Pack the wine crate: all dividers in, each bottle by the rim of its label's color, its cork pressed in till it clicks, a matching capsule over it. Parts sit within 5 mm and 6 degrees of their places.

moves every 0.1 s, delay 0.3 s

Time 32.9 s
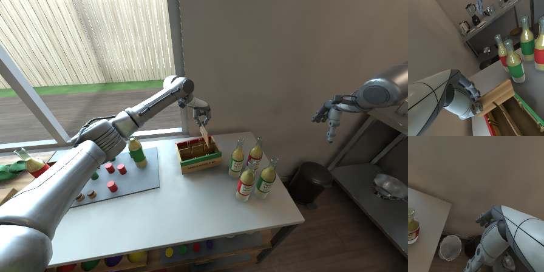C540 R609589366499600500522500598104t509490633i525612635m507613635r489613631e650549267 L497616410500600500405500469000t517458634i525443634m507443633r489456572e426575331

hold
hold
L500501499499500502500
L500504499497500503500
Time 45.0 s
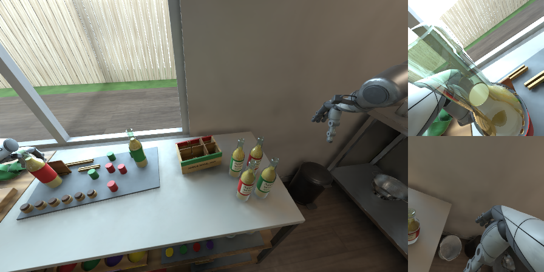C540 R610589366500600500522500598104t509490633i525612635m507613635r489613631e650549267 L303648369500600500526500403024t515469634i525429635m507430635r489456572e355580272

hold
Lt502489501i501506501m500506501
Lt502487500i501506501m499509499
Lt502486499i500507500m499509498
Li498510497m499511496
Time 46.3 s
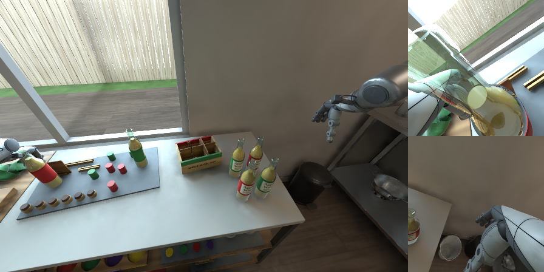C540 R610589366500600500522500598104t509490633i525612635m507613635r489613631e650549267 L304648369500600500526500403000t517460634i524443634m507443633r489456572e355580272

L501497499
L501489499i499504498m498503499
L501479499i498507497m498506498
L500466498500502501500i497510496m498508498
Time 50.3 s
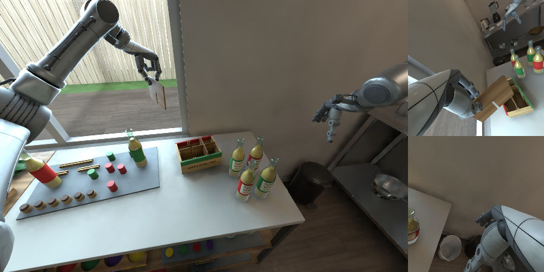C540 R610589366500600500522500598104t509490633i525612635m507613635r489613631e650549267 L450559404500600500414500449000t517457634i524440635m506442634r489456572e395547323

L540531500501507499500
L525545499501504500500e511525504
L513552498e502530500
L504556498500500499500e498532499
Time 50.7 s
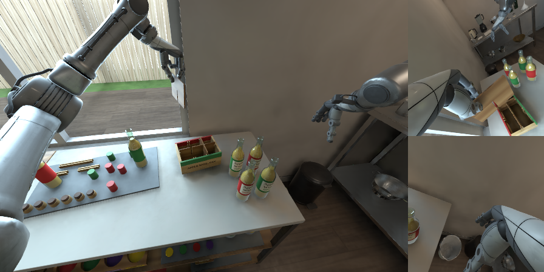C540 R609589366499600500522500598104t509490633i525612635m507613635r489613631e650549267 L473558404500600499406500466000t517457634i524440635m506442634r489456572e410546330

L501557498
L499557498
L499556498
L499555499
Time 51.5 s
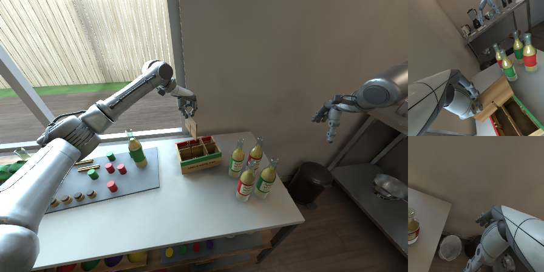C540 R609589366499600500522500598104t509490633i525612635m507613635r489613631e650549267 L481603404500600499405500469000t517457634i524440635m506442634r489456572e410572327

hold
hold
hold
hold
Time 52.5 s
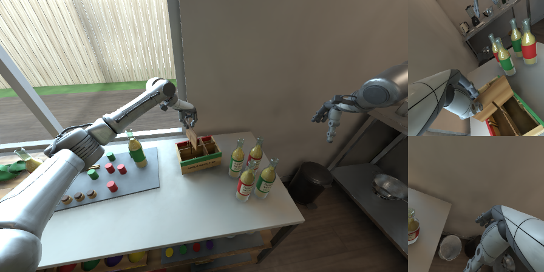C540 R609589366499600500522500598104t509490633i525612635m507613635r489613631e650549267 L481616404500600500405500469000t517457634i524440635m506442634r489456572e410579326

L500501499500503500500
L500503499500506499500
L499505499499508498500
L498507498499508498500
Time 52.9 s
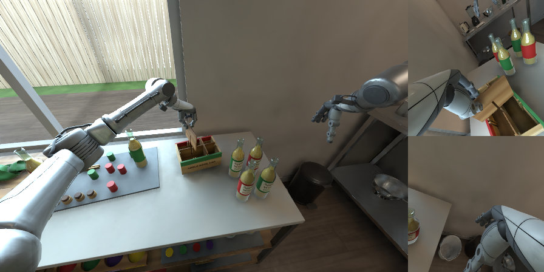C540 R609589366499600500521500598104t509490633i525612635m507613635r489613631e650549267 L480616404500600500405500469000t517457634i524440635m506442634r489456572e410579325

L499510498500506499500
L500511498500503499500
L499507498
hold
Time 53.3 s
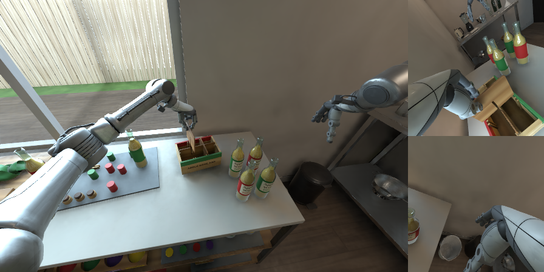C540 R609589366499600500522500598104t509490633i525612635m507613635r489613631e650549267 L480618404502600499402502478000t517457634i524440635m506442634r489456572e412579326

hold
L499499499
hold
L499502499
L499506499
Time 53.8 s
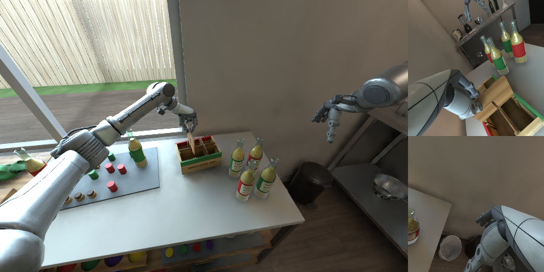C540 R609589366499600500521500598104t509490633i525612635m507613635r489613631e650549267 L481622404503600498402502481000t517457634i524440635m506442634r489456572e413580326

L499509498500500501500
L499509498
L499509498
L499509498
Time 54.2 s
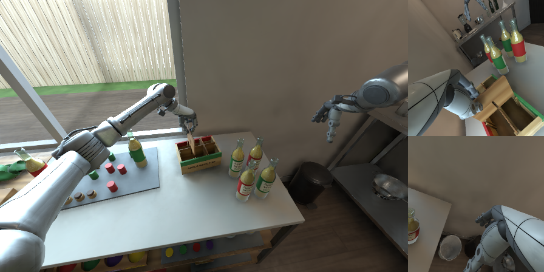C540 R609589366499600500522500598104t509490633i525612635m507613635r489613631e650549267 L481624404503600498402502481000t517457634i524440635m506442634r489456572e413581326

L499509499
L500508499
hold
L498505499
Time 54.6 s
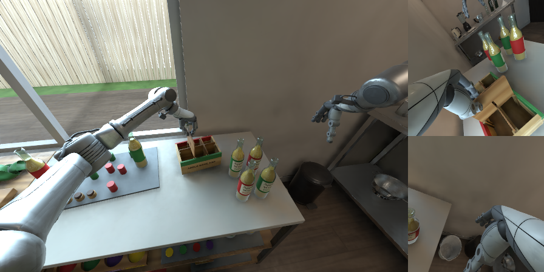C540 R609589366499600500522500598104t509490633i525612635m507613635r489613631e650549267 L481628404502600498402501481000t517457634i524440635m506442634r489456572e414583326

Li500511496m499506497
Lm499508495
L497503500i499512495m499511493
L498498500
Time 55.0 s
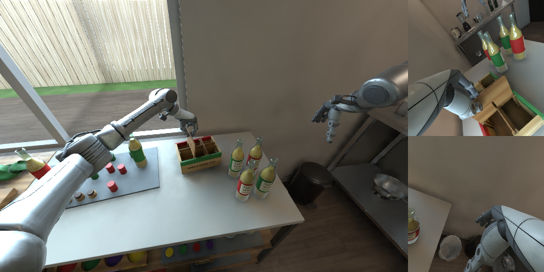C540 R609589366499600500521500598104t509490633i525612635m507613635r489613631e649549268 L481628405502600499402502481000t517457634i524440635m506443633r489456572e415584326

L498492499i497513494
L498487499
L499483498
L499483498
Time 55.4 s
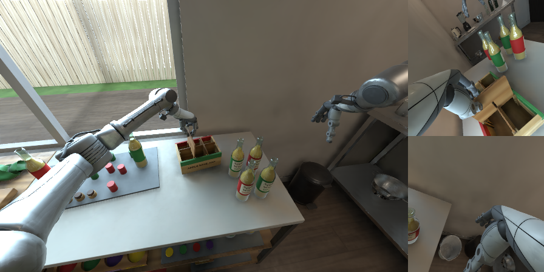C540 R609589366499600500522500598104t509490633i525612635m507613635r489613631e650549267 L481628405502600498402501481000t517456634i526439635m505442633r489456572e415583326

L499485498e501489504
L499491499
L499496499
hold
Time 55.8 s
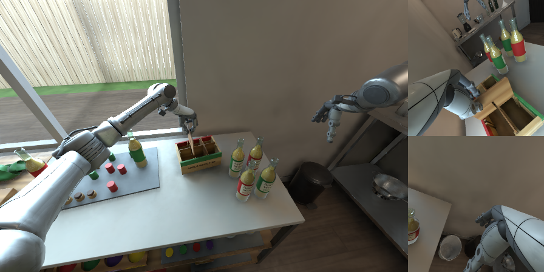C540 R609589366499600500522500598104t509490633i525612635m507613635r489613631e650549267 L481623404502600499402501481000t517456634i526440634m505442633r489456572e414581326

hold
L498500499499499500500
L498501499498497500500
L498501499497497500500
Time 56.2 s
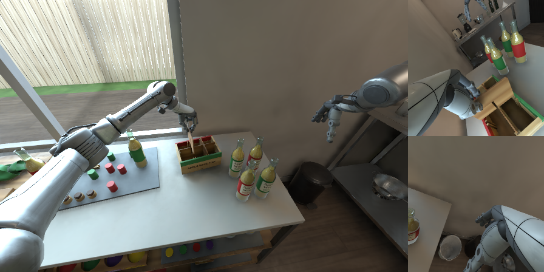C540 R609589366499600500522500598104t509490633i525612635m507613635r489613631e650549267 L481621404502600498402501481000t517456634i526440634m505442633r489456572e413579326

L498501500497497500500
hold
hold
hold
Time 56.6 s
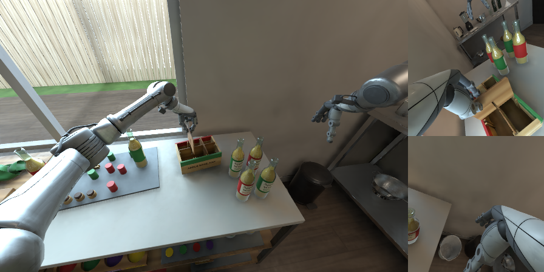C540 R609589366499600500522500598104t509490633i525612635m507613635r489613631e650549267 L480621404502600495403501478000t517456634i526440634m505442633r489456572e414579327

L499503498500500501500
L499507498
L499509498
L499509499
L499509499
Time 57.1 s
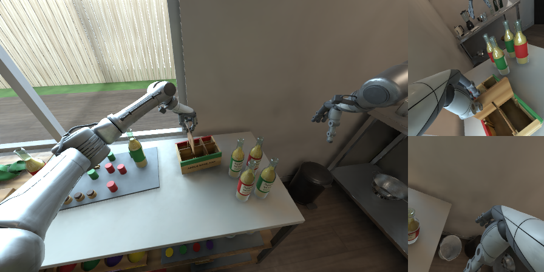C540 R609589366499600500521500598104t509490633i525612635m507613635r489613631e650549267 L480622405501600494403500477000t517456634i526440634m505442633r489456572e414579327

L499509498
L499509498
L499508498
L499504499
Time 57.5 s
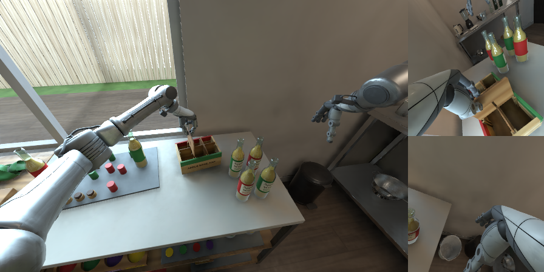C540 R609589366499600500522500598104t509490633i525612635m507613635r489613631e650549267 L480626404501600494403499477000t517456634i526440634m505442633r489456572e415581326

hold
hold
hold
L499506498
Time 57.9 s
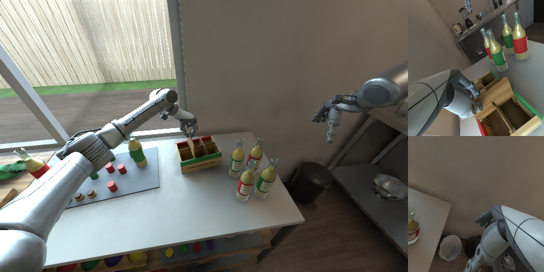C540 R609589366499600500521500598104t509490633i525612635m507613635r489613631e650549267 L480630404501600494403499477000t517456634i526440634m505442633r489456572e416582326

L499513499
L499517499
L498517499
L499518498
L499519498
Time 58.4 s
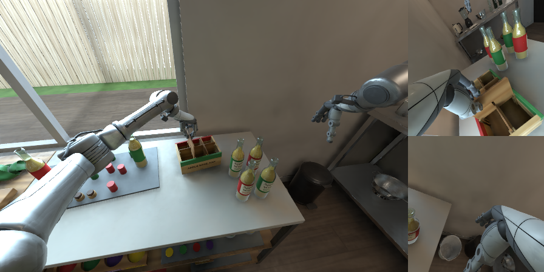C540 R609589366499600500522500598104t509490633i525612635m507613635r489613631e650549267 L480632405501600494403499477000t517456634i526440634m505442633r489456572e416584326

L499521498
L499522498
L499519498
L499513499500500500500
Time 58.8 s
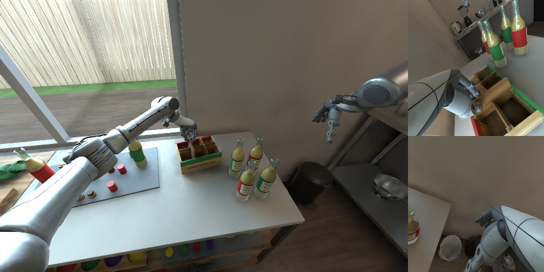C540 R609589366499600500522500598104t509490633i525612635m507613635r489613631e650549267 L480640405501600494403499477000t517456634i526440634m505442633r489456572e418587325

L499506499
hold
hold
hold
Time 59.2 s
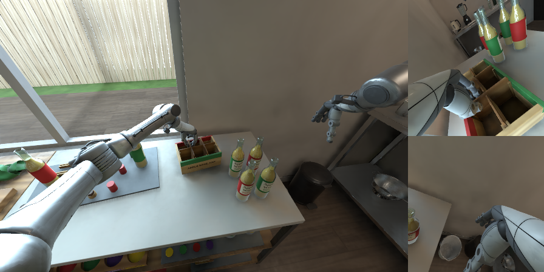C540 R609589366499600500522500598104t509490633i525612635m507613635r489613631e650549267 L480648404501600494403499477000t517456634i526440634m505442633r489456572e421590324

L499499498t503483493i498509496m501503499
Lt501494498i499503499m500501500
Lt500501500i500499500m499500500
Lm499500499
Lt500501500m500500499
Li500499500m500499500
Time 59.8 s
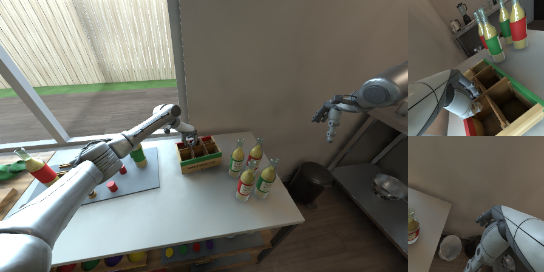C540 R609589366499600500521500598104t509490633i525612635m507613635r489613631e650549267 L480649405501600494403499477000t517457634i526440635m506441634r489456572e421590324

Lt500502500i500497500m500497500
Lt499508500i500493500m500492501
Lt499508500m501492502
Lm502495502
L499497499i499499501
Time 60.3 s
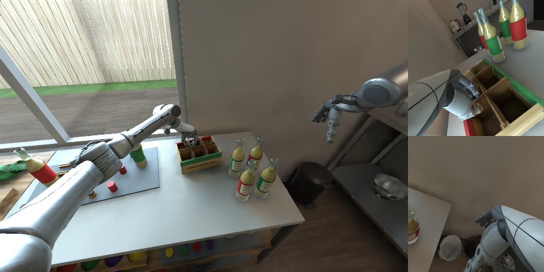C540 R609589366499600500522500598104t509490633i525612635m507613635r489613631e650549267 L480649404501600494403499477005t517459634i526438635m505439633r489456572e421590324

L499489499t499504500i499496501m501496500
L499480499t499507500i499493501m500492500
L499472498500499500500t498510500i500490500m500489500
L500467498t499509500i500492500
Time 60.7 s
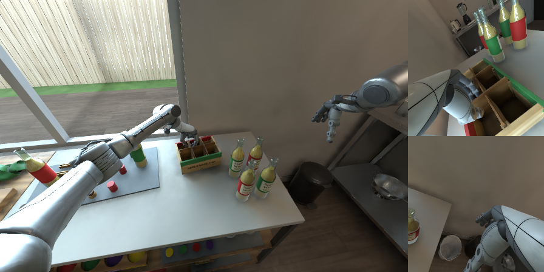C540 R609589366499600500522500598104t509490633i525612635m507613635r489613631e650549267 L480649404501600494403499477019t516467634i526431635m506432635r489456572e421590324

L508460495500498500500e495484505
L517456493501496500500e495483505
L529459489501495500500
L538467486501495500500
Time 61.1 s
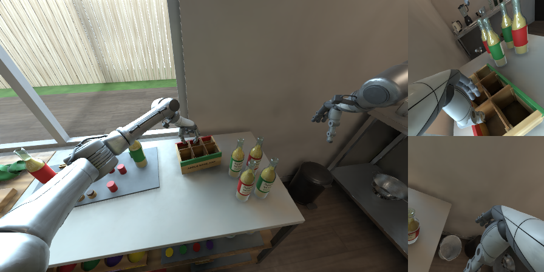C540 R609589366499600500521500598104t509490633i525612635m507613635r489613631e650549267 L480639404501600494403499476039t514476634i525422636m507421635r489456572e418587325

L545474484501496500500
L547477483501496500500
L547479483501496500500
L548478483501496499500
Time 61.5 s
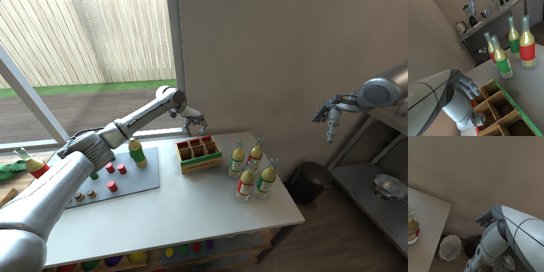C540 R609589366499600500521500598104t509490633i525612635m507613635r489613631e650549267 L489624402500600495404499470043t514479634i525420636m507420635r489456572e417582327

L548478483501496499500
L547478482501496500500
L547478483501496500500
L547478483501496500500
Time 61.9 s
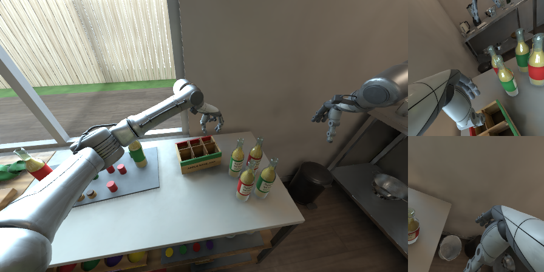C540 R609589366499600500522501598104t509490633i525612635m507613635r489613631e650549267 L511614395500600497407499464043t514479634i525420636m507420635r489456572e425580329

L547478483501496500500
L547478482502495500500
L547479483502495500500e539483502
L547481483501496500500
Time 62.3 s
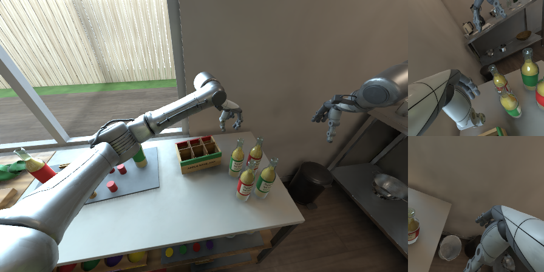C540 R609589366499600500522500598104t509490633i525612635m507613635r489613631e649549267 L531605388500600498409499459043t514479634i525420636m507420635r489456572e437576331

L542495485501497500500
L535511486501497499500
L521520492
L508520496501499499500
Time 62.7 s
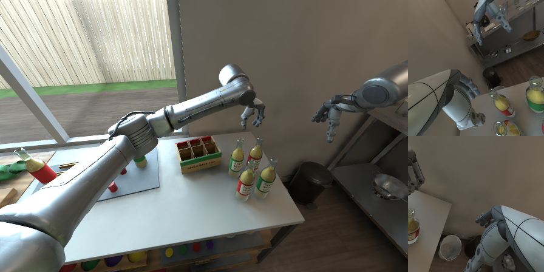C540 R609589366499600500522500598104t509490633i525612635m507613635r489613631e649549267 L549598383500600499412499453043t514479634i525420636m507420635r489456572e453570332

L499512498
hold
hold
hold
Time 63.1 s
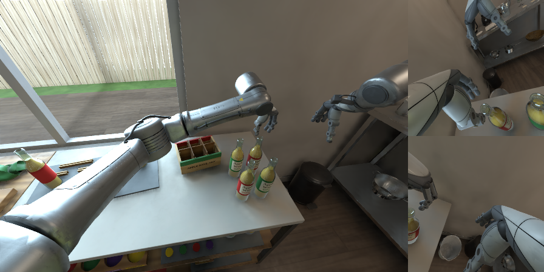C540 R609589366499600500522500598104t509490633i525612635m507613635r489613631e649549267 L561603379500600500413500450043t514479634i525420636m507420635r489456572e461573330

L500506499t501497500i500502500m500502500
L499514499t501494500i500506500m500505500
L499520499t501494500
L498520499t501495500i500506500m500505500
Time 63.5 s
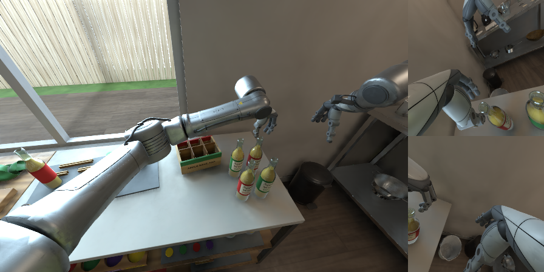C540 R609589366499600500521500598104t509490633i525612635m507613635r489613631e649549267 L561605378500600500413500450043t514479634i525420636m507420635r489456572e460574330

L499519499t501496500i500506500m500505500
L499516498t501496500i500506500m500505500
L499510498t501496500i500506500m500505500
Lt500501500i500506500m500505500
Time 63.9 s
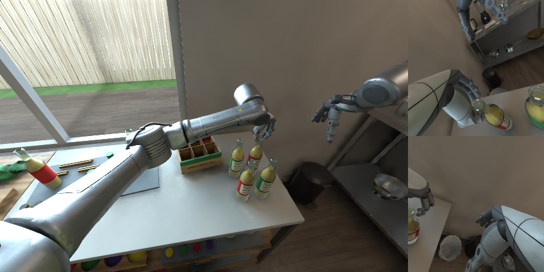C540 R609589366499600500522500598104t509490633i525612635m507613635r489613631e649549267 L561612379500600500413500450031t515473634i525426636m507425635r489456572e460578329

Li500501500m500505500
Lt501493499i499504499m500502499r500500499
Lt502478494i499509497m500506497r500500497
Lt504468488i498515494m500511494
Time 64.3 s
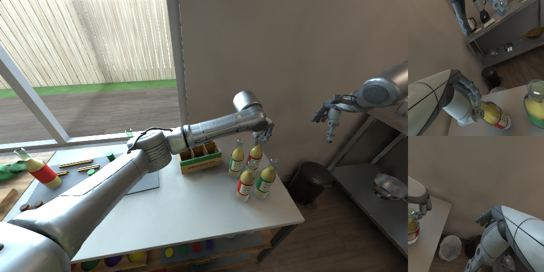C540 R609589366499600500521500598104t509490633i525612635m507613635r489613631e649549267 L561617379500600500413500450023t515471634i526432636m507431636r489456572e460581328

Lt502475492i498513496m500510496r500500497
Lt502476492i497514495m499511495r500500497
Lt502477492r500500497
Lt502476492r500500497
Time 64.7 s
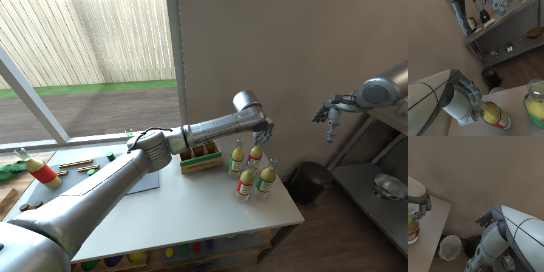C540 R609589366499600500522500598104t509490633i525612635m507613635r489613631e649549267 L561617379500600500413500450020t515468634i526433636m507432635r489456569e460581328

L499498499t502476492m500511496r500499497
L499495499t503473490i497515494m500512495r500499497
L499491499500499500500t503470488i497517494m500514494r500499497
L499483499t503468487i497518493r500499497
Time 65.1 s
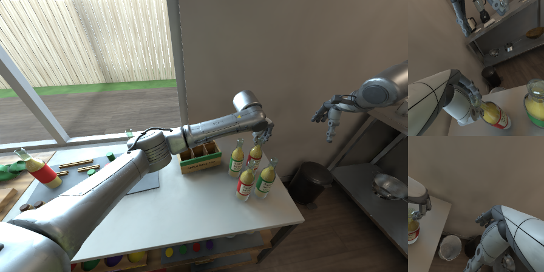C540 R609589366499600500521500598104t509490633i525612635m507613635r489613631e649549267 L561617379500600500413500450019t515468634i526434636m506433635r489456566e460581328

L498474499t504467487m499515493
L496463502501498500500t503467487i496519493r500499498
L494458507500495500500t503467487m499516493
L490458515500493500500t504467487
